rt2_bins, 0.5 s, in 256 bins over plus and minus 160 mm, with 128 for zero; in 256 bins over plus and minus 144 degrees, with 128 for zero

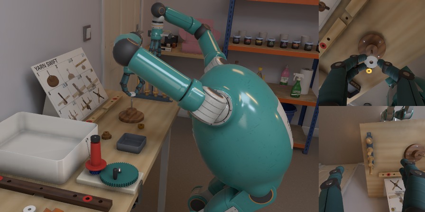R 419 -320 239, 0 0 -100, 0 100 0, 126, tips 0 -75 146, 12 74 147, -12 74 147. L 450 -49 132, 0 1 -100, -71 -70 -1, 23, tips 0 21 145, 12 -19 146, -12 -19 146. Base. Camera 22 1222 617, 21 -90 -38, -97 -25 6

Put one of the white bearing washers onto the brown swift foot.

0 128 128 128 128 128 128 0 128 128 128 128 128 128 128 128 128 129 127 119 128 128 128 238 128 128 128 128 128 128 128 128 128 128 128 128
